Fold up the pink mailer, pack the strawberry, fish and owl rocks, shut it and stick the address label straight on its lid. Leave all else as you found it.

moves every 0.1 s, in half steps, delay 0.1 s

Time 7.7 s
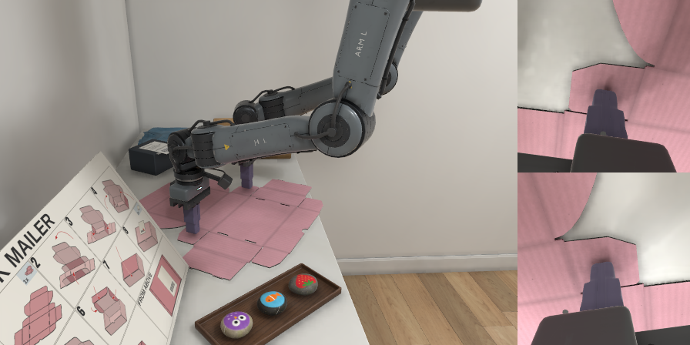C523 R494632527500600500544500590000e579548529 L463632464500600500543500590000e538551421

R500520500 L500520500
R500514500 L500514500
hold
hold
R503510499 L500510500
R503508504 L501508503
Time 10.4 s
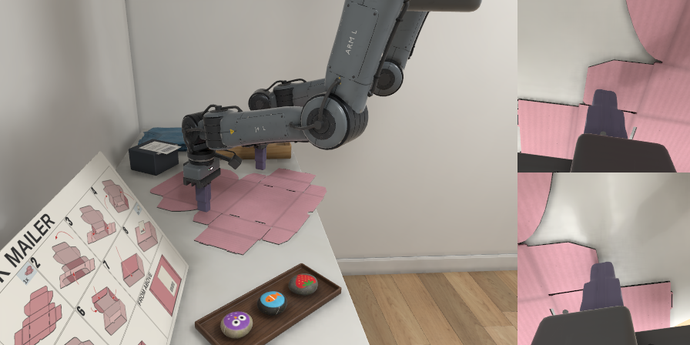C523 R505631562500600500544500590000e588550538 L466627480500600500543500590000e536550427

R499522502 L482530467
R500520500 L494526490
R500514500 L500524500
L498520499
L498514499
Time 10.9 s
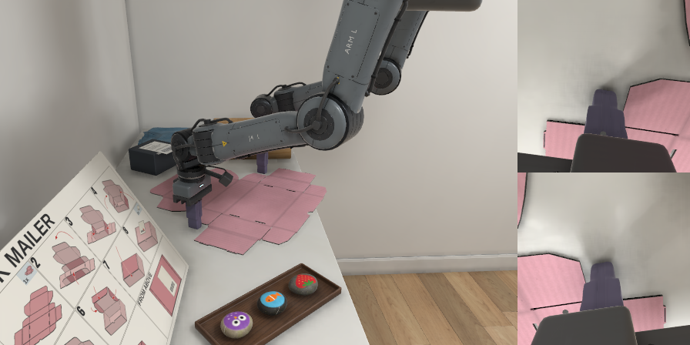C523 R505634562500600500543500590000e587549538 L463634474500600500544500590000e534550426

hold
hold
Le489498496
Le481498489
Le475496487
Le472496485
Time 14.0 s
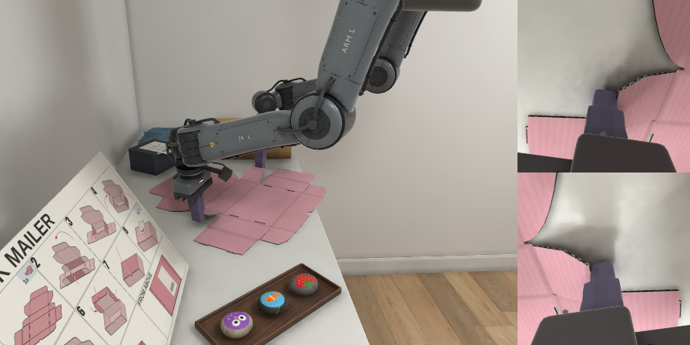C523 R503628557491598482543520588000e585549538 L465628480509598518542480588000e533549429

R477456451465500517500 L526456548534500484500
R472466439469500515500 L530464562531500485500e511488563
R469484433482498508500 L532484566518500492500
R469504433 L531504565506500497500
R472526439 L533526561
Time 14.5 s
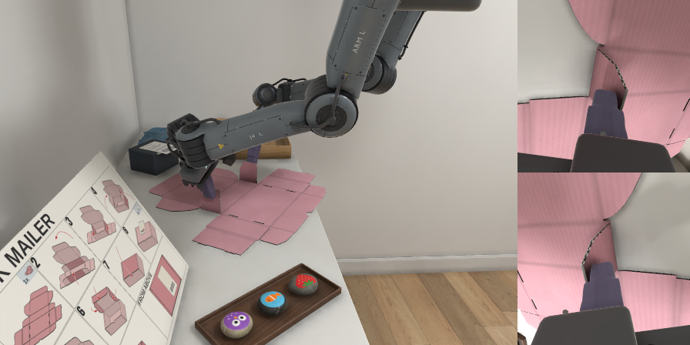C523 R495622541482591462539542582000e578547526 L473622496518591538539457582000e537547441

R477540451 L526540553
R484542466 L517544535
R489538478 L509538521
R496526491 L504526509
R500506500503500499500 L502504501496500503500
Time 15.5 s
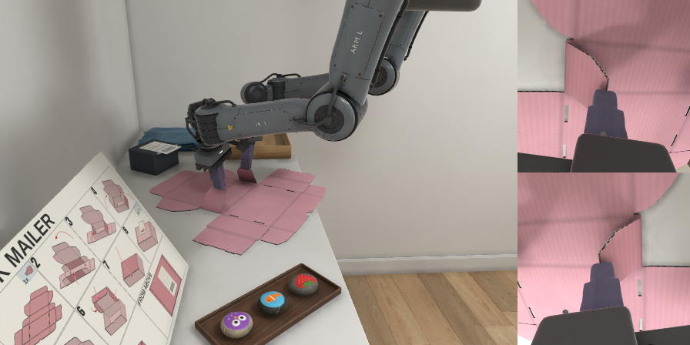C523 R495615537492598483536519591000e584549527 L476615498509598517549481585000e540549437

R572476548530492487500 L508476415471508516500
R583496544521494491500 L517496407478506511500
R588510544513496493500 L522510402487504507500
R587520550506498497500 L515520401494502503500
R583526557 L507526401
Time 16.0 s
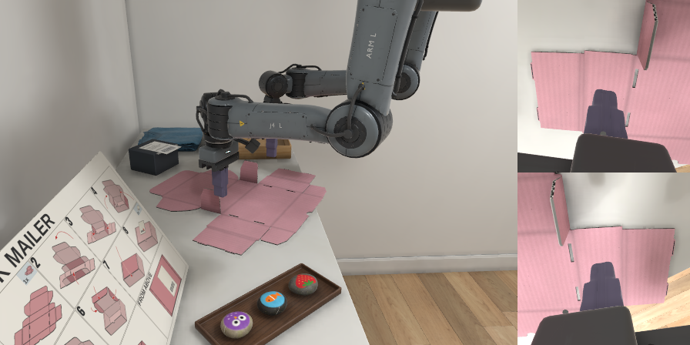C523 R517615550500600500532500595000e601552531 L480615473500600500554500584000e548552420

R577530558 L500532404
R572536560 L497538405
R566548559 L495548410
R555550553 L493550425
R531530531 L496530457
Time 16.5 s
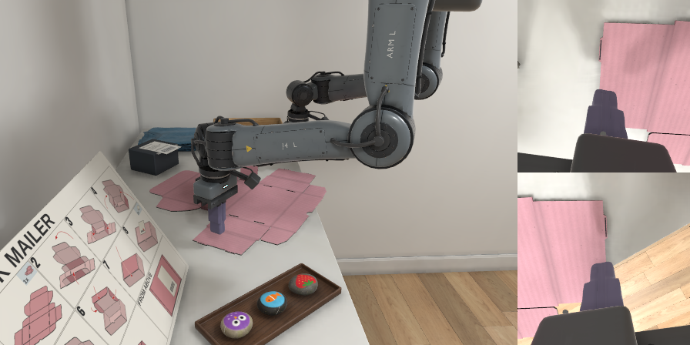C523 R536626566500600500532500595000e614551536 L479626448500600500554500584000e552551407

hold
hold
R500500500
R500504500 L500504500
R499518502 L493518501500502500500
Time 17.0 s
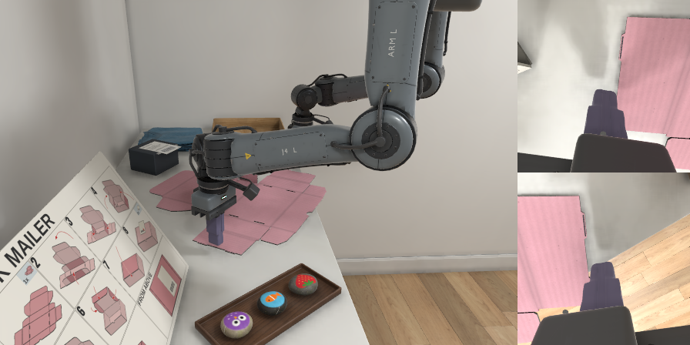C523 R537627567500600500532500595000e615551537 L479627447500600500554500584000e552551406

R497530501 L487530499
R498530499 L490530501500502500500
R497524496500502500500 L500524504
R492514489 L505514512
R486502483501500503500 L504502518501500503500
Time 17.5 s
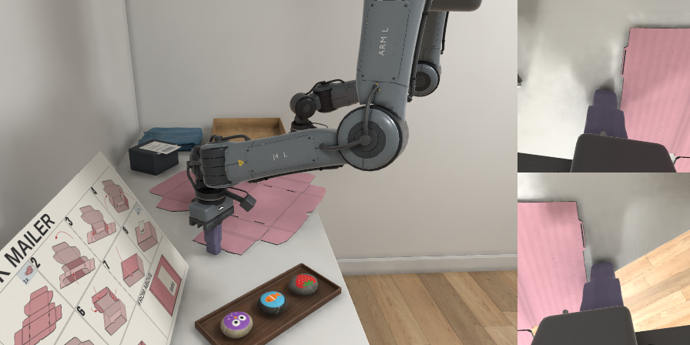C523 R536634566500600500533500594000e615550541 L478634448500600500555500583000e547550403

R489490487505500512500 L503492515505500512500
R497480494511500522500 L502482508512500520500
R500476491513500530500 L508476507515498527500
R497472489512504532500 L507470508518494530500
R494464485509514533500 L508464514520488527500
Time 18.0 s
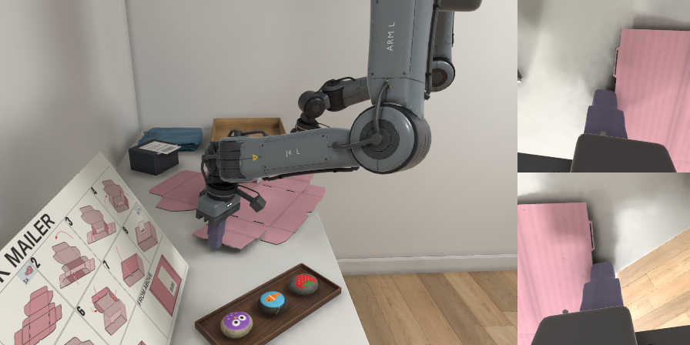C523 R535629565481598510536497593000e629546547 L478629449480598508552503585000e552546389

R491456479505520528500 L510456519520482522500
R490444472500516516500 L515444527514484512500
R484434464498508508500 L520436534508490502500
R477434458498504504500 L520434543
R476440453 L523440549
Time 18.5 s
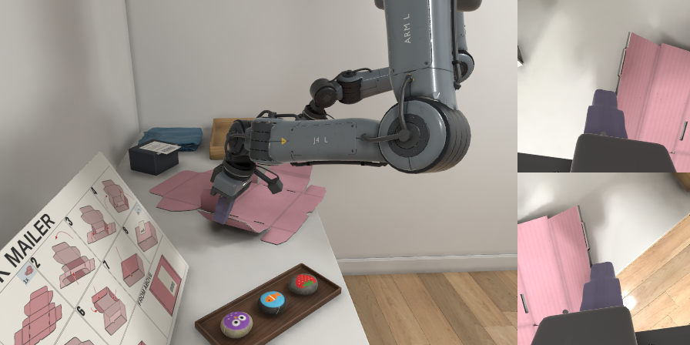C523 R532613557470594516547500588000e637543547 L482613456469594515542499591000e559544384

R472448443 L526448556
R473460449 L525460550
R493488487 L507490513
R512516527498500499500e510502474 L485516473499500497500
R524534547493498487500e495516426 L476532453493502487500
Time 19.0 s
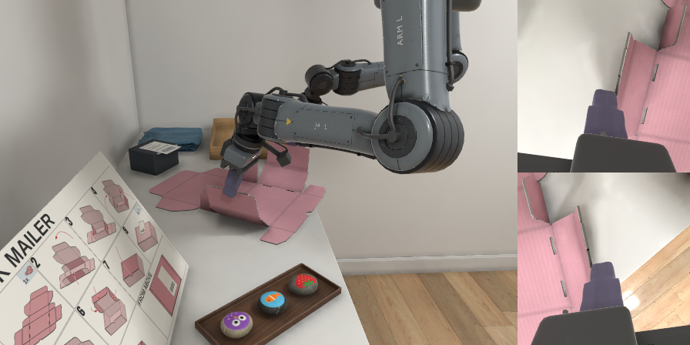C523 R529607552470594515547501588000e635544548 L484607462470594515542499591000e559545386

R526542556488496475500e460530398 L473542446487502477500
R528546557485496469500 L472546443484504471500
R533544543485496469500 L486544447483504468500
R554530498488496473500 L534530459486502472500
R576516457489498478500 L580516466489502478500
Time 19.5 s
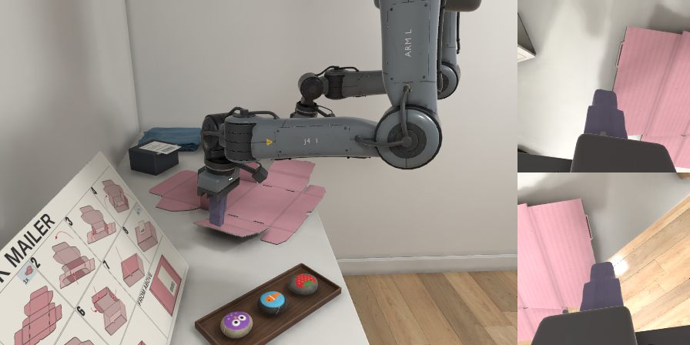C523 R538618562494600502544500590000e622550526 L482618449495600503544500590000e564550409

R586514435496500486500 L606514469
R568518430500502496500 L596518487
R530536425 L578536524
R495546426 L555546549
R486530458 L526530535
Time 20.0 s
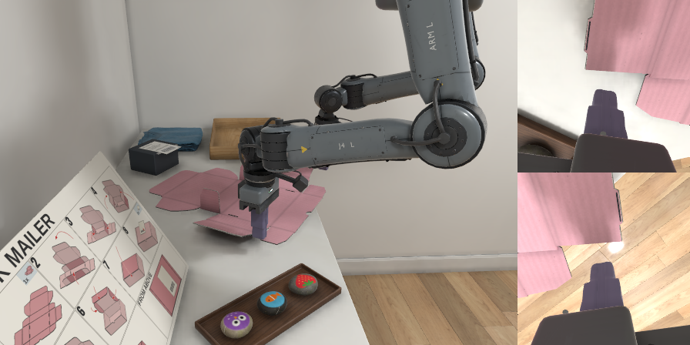C523 R552625544500600500544500590000e636546527 L505625449500600500545500589000e573546398

hold
R499500497
hold
hold
hold
Le487502495
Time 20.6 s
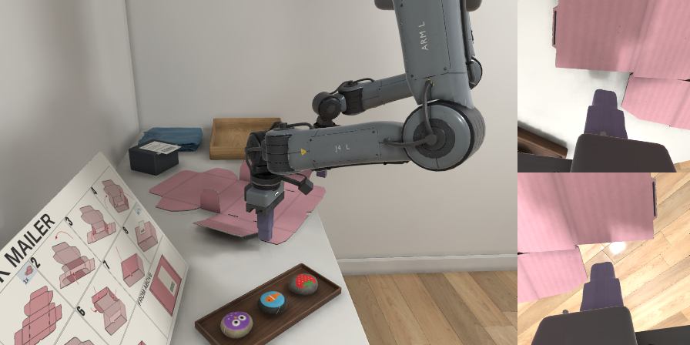C523 R551627541500600500545500590000e636546531 L507627452500600500545500589000e570546394

Le474502488
Le471500486
Le468500487
Le466500488
Le471500491
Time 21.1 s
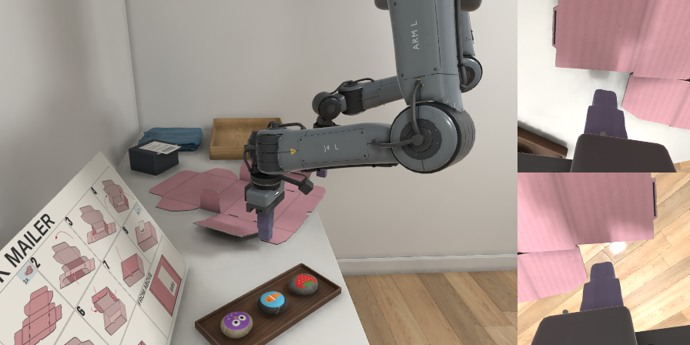C523 R551627541500600500545500590000e636546531 L507627451500600500545500589000e562546390

Re497500514
Re493500526
Re492502527
R500506500e491502525 L499506502
R498520499e490500526 L501520503498498499500
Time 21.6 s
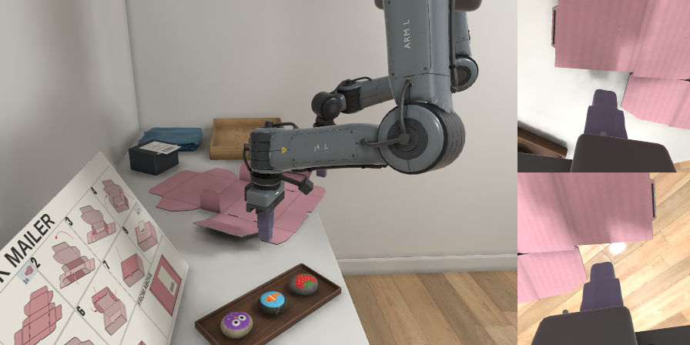C523 R551627541500600501545500590000e634546537 L507627452500600500545500589000e560546389

R496530498 L502530505
R499530497 L501530503
R498524492 L504524505
R492512482 L509512516
R489498478 L512498525
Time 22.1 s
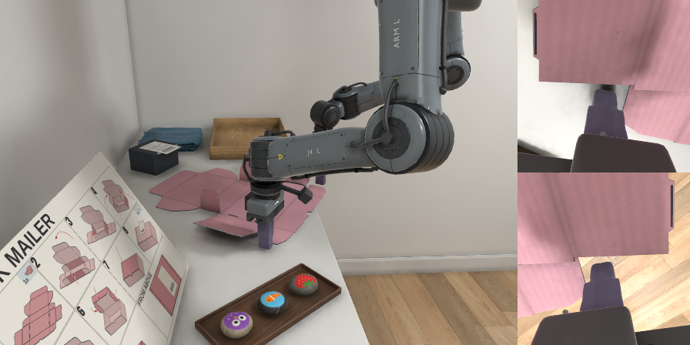C523 R550634539500600500545500590000e632546542 L507634453500600499544501590000e555546388

R493484487 L508486518
R497474494 L504474509
R493466487497498501500 L506466510
R491464484 L508466514
R491466479 L510466519
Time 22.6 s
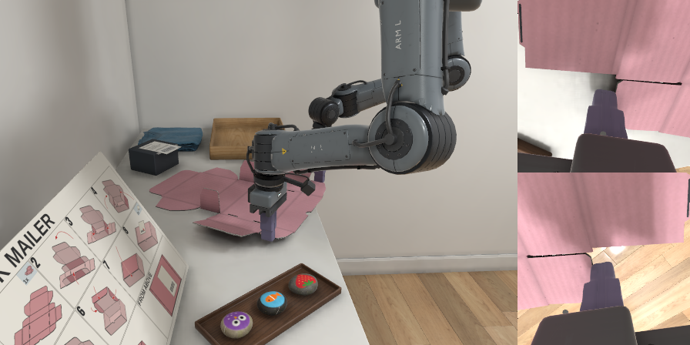C523 R548628537501600501544499590000e632547538 L509628456500600499544501590000e559546391

R497482489 L505482512
R509518516 L491518484
R517544532 L484544466
R511548522 L488548475
R503538504 L497538496
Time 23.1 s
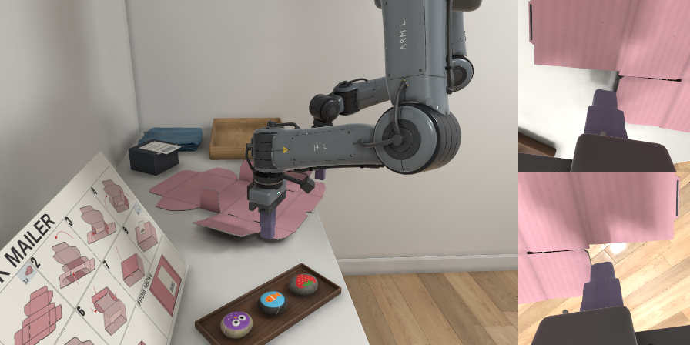C523 R550631539500600500544500590000e633546540 L507631453500600499544501590000e557546389

R496518491 L505516512
R491498484495500504500 L508498518506500497500
R490480485481500510500 L511486522521500491500e531506522
R491468484470500513500e496508416 L510470519531500485500e548508538
R490458469466500516500e477508412 L513456523535500483500e546512557
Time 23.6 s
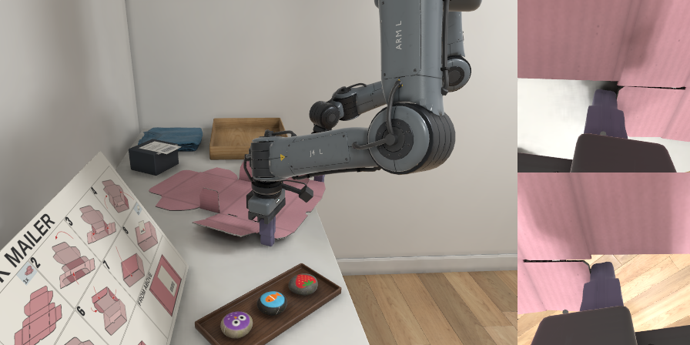C523 R548631537495599490544511589000e631547531 L509632457505599509544489589000e561547393

R484452464465500517500e456508414 L518452537535500483500
R478456449465500517500e445508431 L527456551534500484500e506510542
R471468436470500513500e457506463 L531466560528500486500e487506511
R469488433 L532486566e490502506
R468508434 L531508565
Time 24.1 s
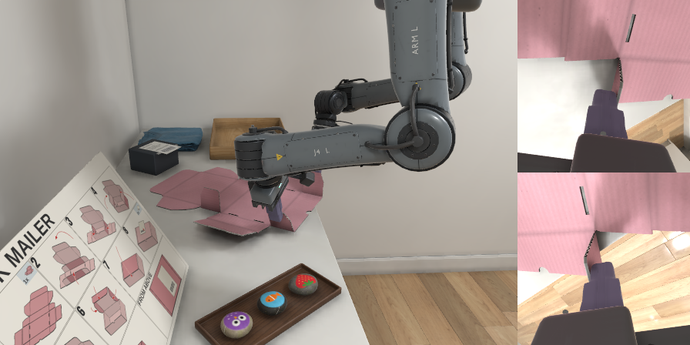C523 R542621524481591463540542581000e622549516 L515621469518591537540459582000e564549401

R472528439 L531530560501500498500
R477540451 L526542548
R483542468499500502500 L517542532
R492536482 L509536516
R497524494 L503524506
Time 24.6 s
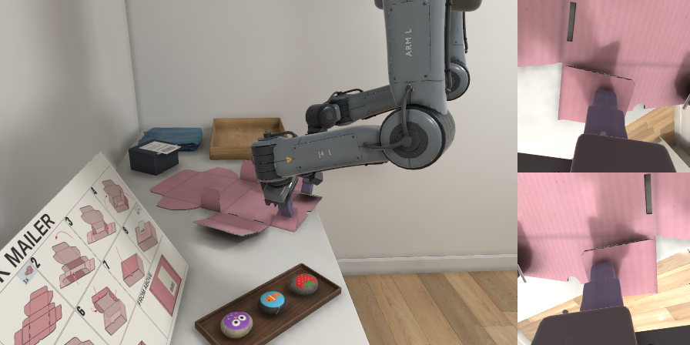C523 R536630510482591462540542581000e623549517 L522630482519591538540458581000e564549405

R500500500505500498500 L500498500496500503500
R501466503516500493500 L498466495484500507500
R498440504526500487500 L494436485474500513500
R489436499529500484500 L486422472471500516500
R477450492528500486540 L481432460474500513500
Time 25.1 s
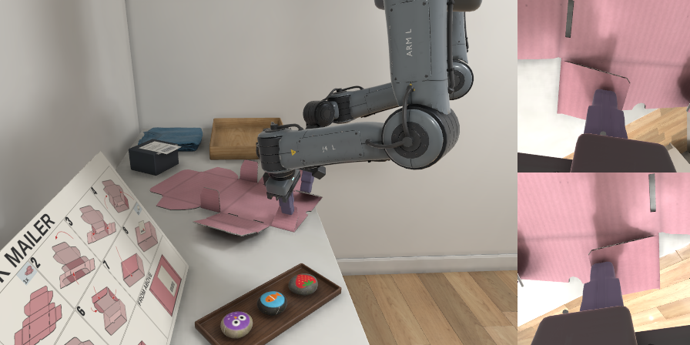C523 R535622510488596475542528586000e625549519 L521622480512596525542472586000e568549405

R460474490522500489540 L478458456484500507500
R453496490516500493540 L482482463495516504500
R449510488515500494540 L490494476502556508500e508500523
R456520489516500493540 L498498492506588515500e498502508
R465532492513500493540 L500500500506600517500e499500502
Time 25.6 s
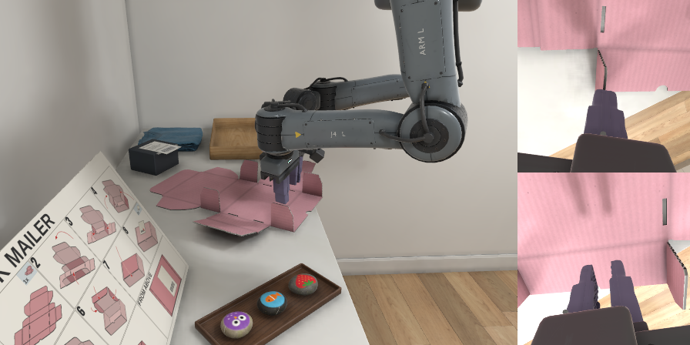C523 R524619507497600494544507589031e609552531 L517614471508598516567483572000e573549411

R478542495510500494532 L500500500507600516500e501500503
R489550499 L502500501507600516500e501498503
R494550499502500501500 L500500500507600516500e501500498
R501538498 L501502498507600516500e503500499
R500526500 L512502495507586513500e507496483
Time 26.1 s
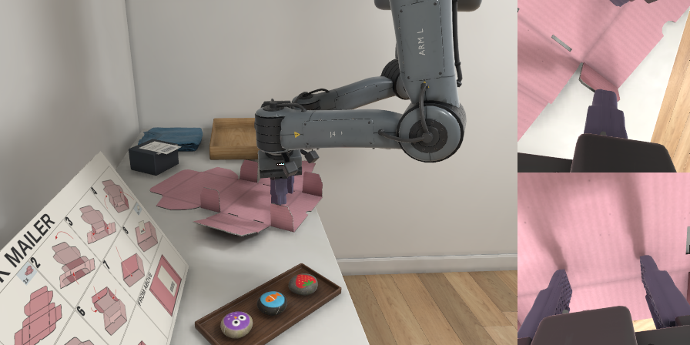C523 R519632507500600500544500590070e600551536 L517614472508598516599494484000e573548412

R500522500 L540502481502546508500e514488441
R500520500 L559510471501512503500e501482398
R500522500 L555532471e468480380
L536554481e446482399
L513570489
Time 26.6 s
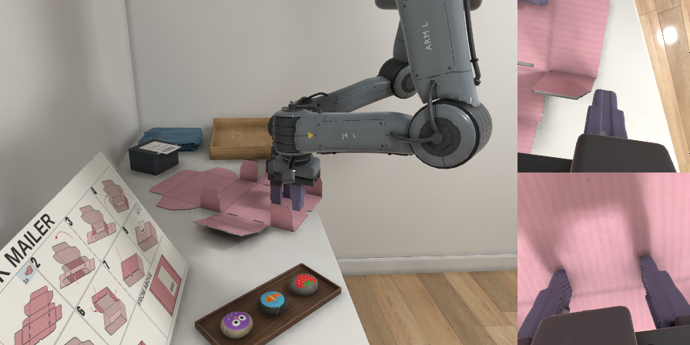C523 R519633507500600500544500590070e599551536 L529619466508599515590500456000e568544388

L497566496
L494536499
hold
hold
hold
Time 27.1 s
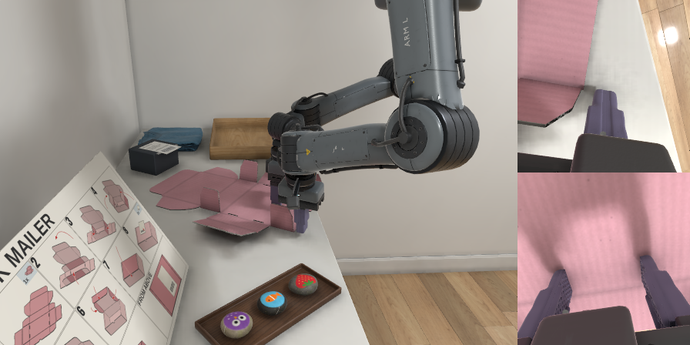C523 R519633507500600500544500590070e599551536 L529630466508598515590500456000e561544385

hold
hold
L497498496
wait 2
L485484506
L473470515
L472466517
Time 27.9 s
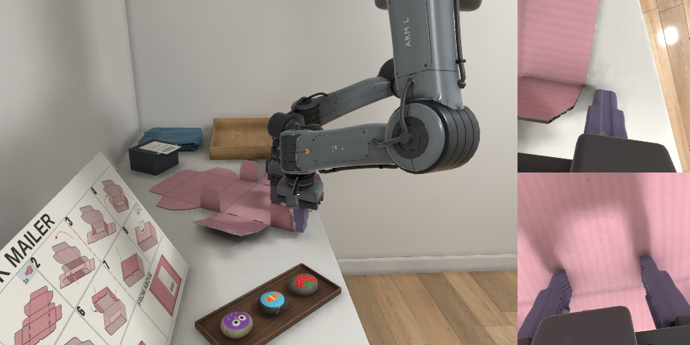C523 R519633507500600500544500590070e599551536 L527627467508598516590500456000e563545388

L475466512
L473468512
L468470517
L463472521
L461478522
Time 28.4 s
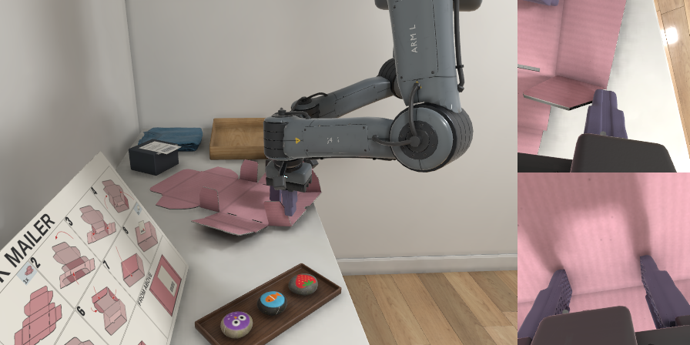C523 R519633507500600500545500589070e599551536 L520619471508599515590499456000e568548402

L458484523
L455490523
L455496523
L459504521
L463510518
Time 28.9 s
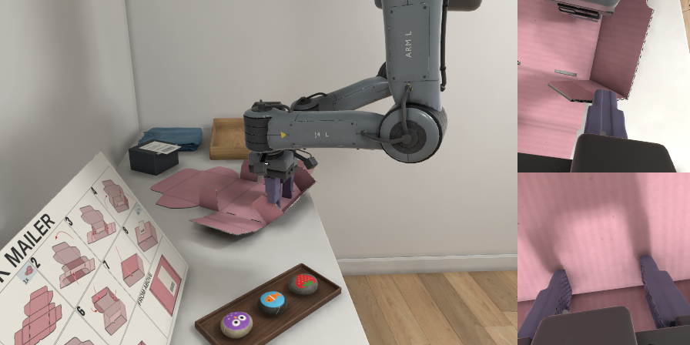C523 R518633507500600500545500589070e599551536 L510615477508598516590500456000e564551417

L466516516
L470520513
L474520511
L480520507
R507514499 L486518504
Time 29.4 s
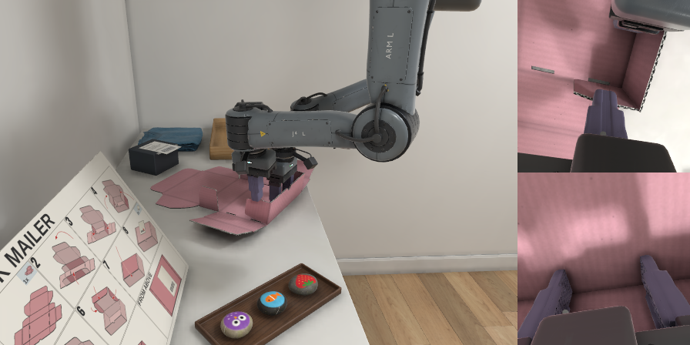C523 R518633507500600500545500589070e599551536 L501617482508598516590500456000e554552419

R505476503 L494514499
R505430507
R502400505 L502510501
R501402503
R504436500
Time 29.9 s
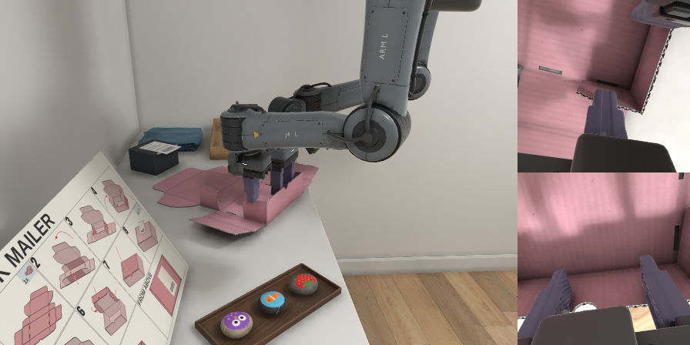C523 R519618507500600500544500590070e605552530 L499618482508598515590500456000e553552419

R509472496
R521496486
R528508483
R520520488
R506524497
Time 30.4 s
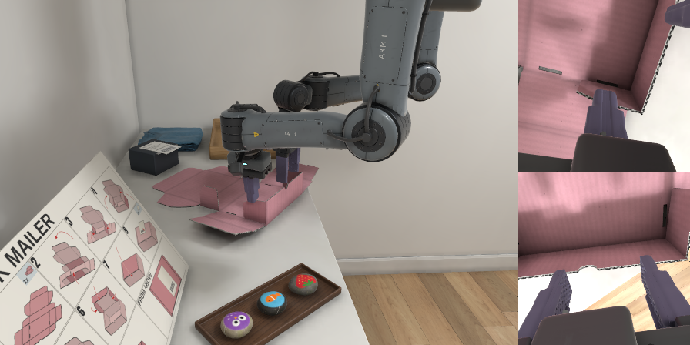C523 R524613505500600500544500590070e609552531 L499618482508598515590500456000e553552419

R500522500
R499516502
R500516500
R500518500 L500506500500500500540
L497486501500500500540
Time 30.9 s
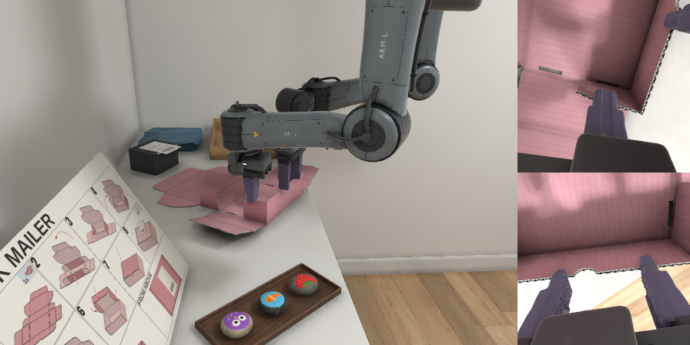C523 R524617504500600500544500590070e608551532 L499618482508598515590500456000e553552419

R502518501 L486466504500500500540e528498561
L455470519500500500540e499496568
L429486534500500500540e448496549
L413492539499500502540
L414494537499500502540
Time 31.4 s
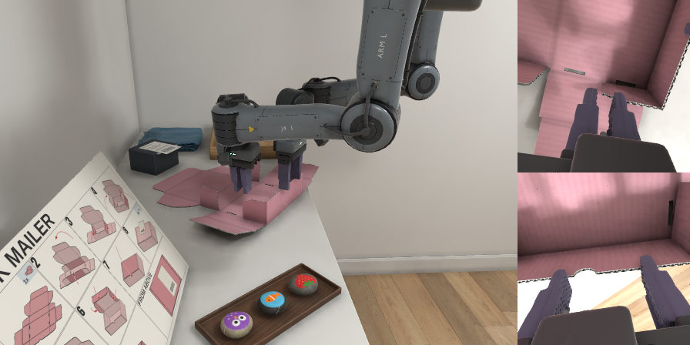C523 R524617504500600500544500590070e608552532 L488613488508598516590500456029e546550433

L415494538500500500538
L421494536
L450496520
hold
hold
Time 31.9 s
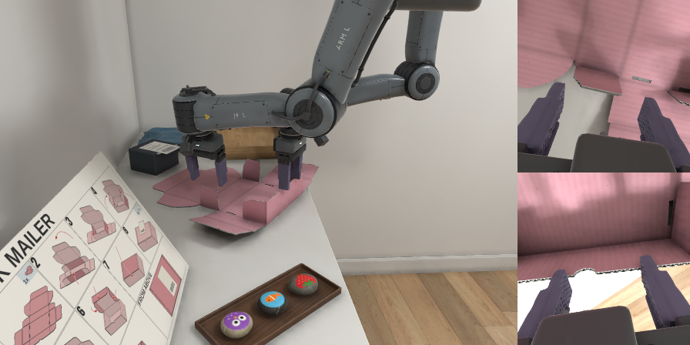C523 R524617504500600500544500590070e608552532 L470612496508598515590499456075e529547437

L500500500
L498504504
L498530512500506500500
L497558519500512500500
L496578511500510500500
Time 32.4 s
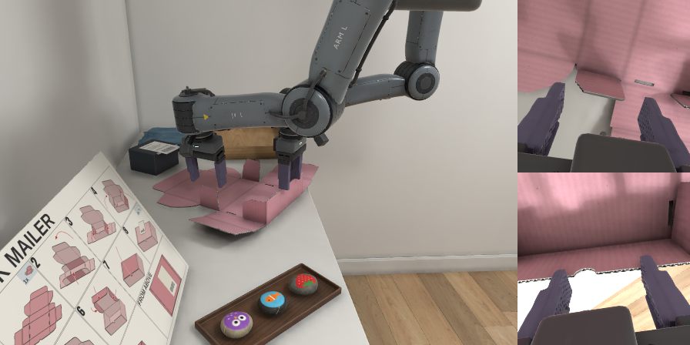C523 R524617504500600500544500590070e608552532 L470616498509598515588499453075e523546434

L499578502
L508538493501500503500
L518492492
L522470489
L520468488
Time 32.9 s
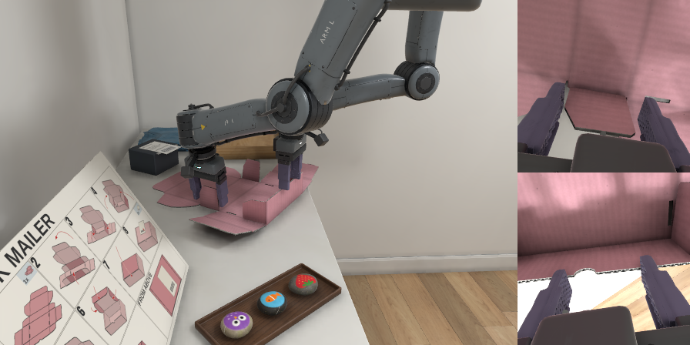C523 R524617504500600500544500590070e608552532 L472625498508599515587501450075e523546430

L527474485
L534476484
L539482478
L543488476
L551500473
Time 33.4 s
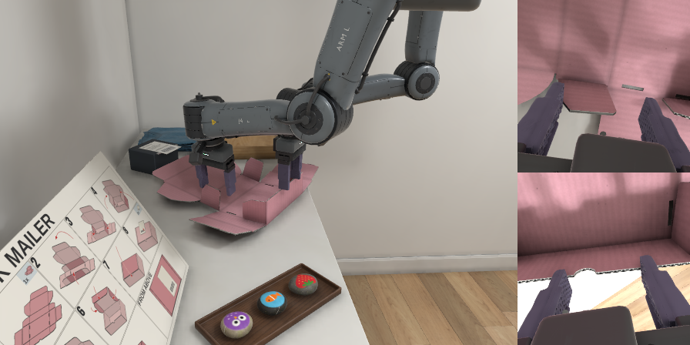C523 R524617504500600500544500590070e608552532 L477616495506598516587503451076e534549429

L551506473
L551514473
L550520475
L547526476
L542530477
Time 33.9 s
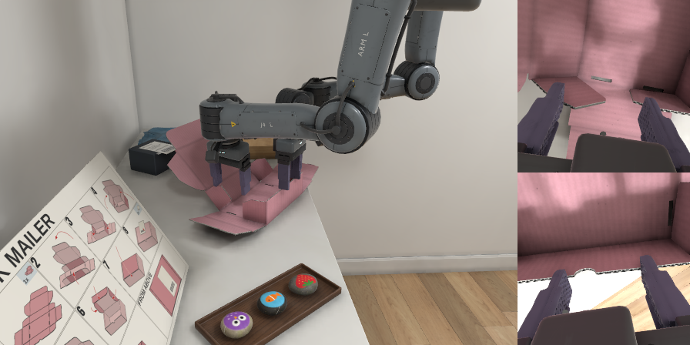C523 R524617504500600500544500590070e608551532 L487614489505598517587504451075e545551424

L532532483493500487500
L522532489493500484500
L516534495493500484500
L514536496493500484500
L511536497
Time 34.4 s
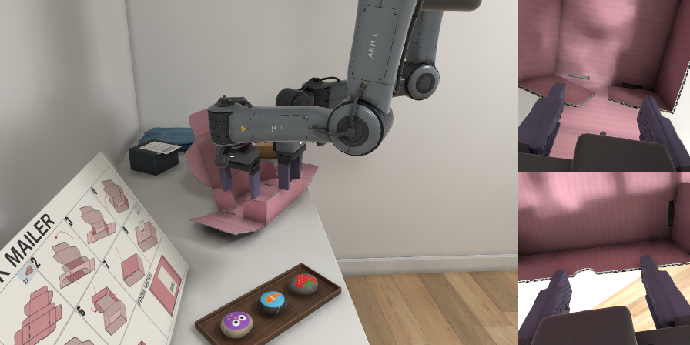C523 R524617504500600500544500590070e608551532 L492616487508599514587500450072e548551426

L510536499
hold
hold
L514534496495500488482
L516534493
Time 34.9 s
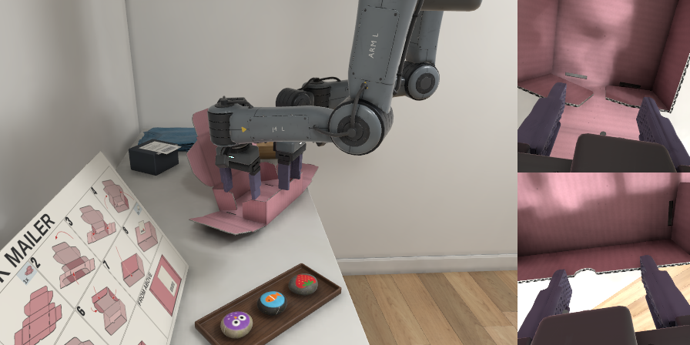C523 R524617504500600500544500590070e608552532 L492616486508599514587500451072e548551426

L516534491497500489500
L513532493
L506520497498500495500
L505520498
hold
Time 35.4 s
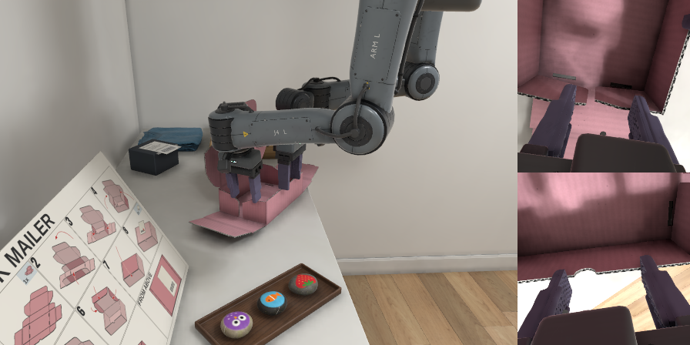C523 R524617504500600500544500590070e608552532 L495618485512598513587496450054e549551427

hold
L501518498
R502514501 L498518499
R502488501
R503462506500500500486 L498518499
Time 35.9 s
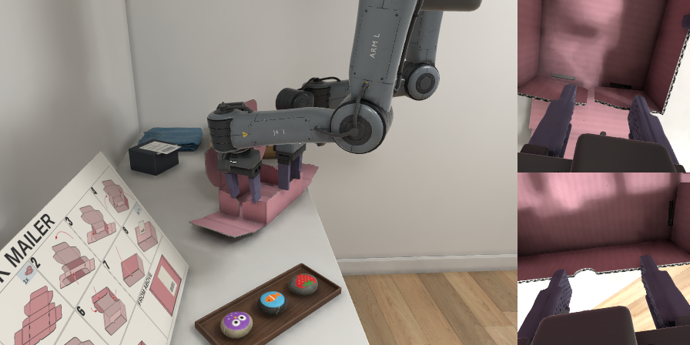C523 R524617505500600500544500590070e608552531 L495618485513598513587495450054e549551429

R509462542502500505500
R519482581506500510500
R526494599511502517500
R523494595514502524500
R521494594515502527500
